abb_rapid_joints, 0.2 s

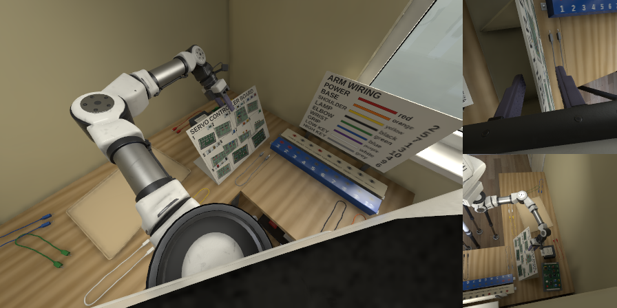R joints -35 103 98 79 44 79 16, 778 -147 250, -27 -47 -84, -73 -47 49, 43. Torso joints 687. Base. Head -15 55. Camera 240 -19 688, 56 -15 -82, -26 -97 0
MoveAbsJ [-34.8,102.5,97.8,78.5,43.8,79.3,15.9], vmax, fine, tool0;
g_MoveTo 42.7;
Set_torso [687.4];
Set_base [0.0,0.0,0.0];
Set_head [-15.0,54.9];

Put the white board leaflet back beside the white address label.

MoveAbsJ [-34.9,102.5,97.7,78.7,44.0,79.1,16.3], vmax, fine, tool0;
g_MoveTo 50.4;
Set_base [0.1,0.1,0.0];
